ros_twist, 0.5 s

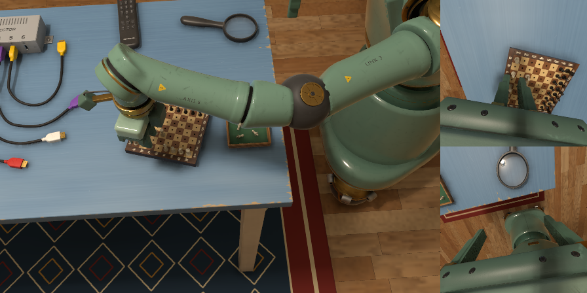R 409 54 914, 0 0 -100, 0 -100 0, 110. L 717 346 835, -1 -1 -100, -29 -96 1, 16. Camera 583 780 1600, -1 -47 -88, -100 6 -2

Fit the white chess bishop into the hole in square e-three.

right_twist: {linear: {x: 0.000, y: 0.000, z: 0.000}, angular: {x: 0.00, y: 0.00, z: 0.00}}
right_gripper: {position: 0.110}
left_twist: {linear: {x: 0.003, y: -0.001, z: -0.030}, angular: {x: 0.00, y: 0.00, z: 0.00}}
left_gripper: {position: 0.016}
